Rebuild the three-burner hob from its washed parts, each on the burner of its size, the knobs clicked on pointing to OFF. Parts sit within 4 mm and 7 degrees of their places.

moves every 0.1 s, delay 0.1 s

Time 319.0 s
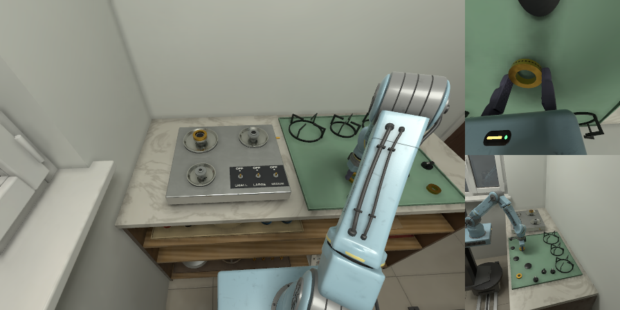C546 R614662377500600500400500495050e577551333

R462476519
R457478521
R456481521
R455482522
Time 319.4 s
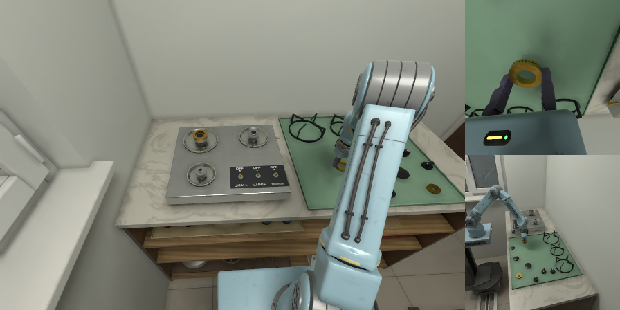C546 R599653384500600500400500495050e567547333

R455483522
R454483522
R454484522
R455485522
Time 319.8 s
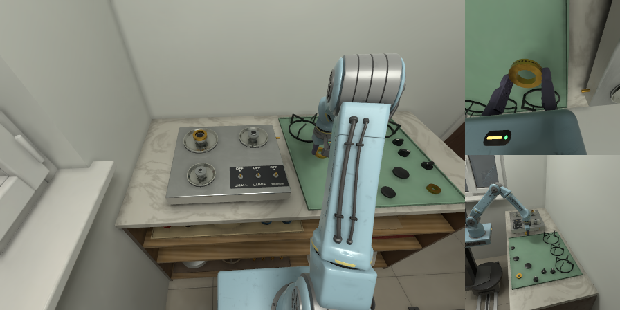C546 R579645393500600500400500495050e555545333

R454486522
R453486523
R454487523500500499500
R454488522
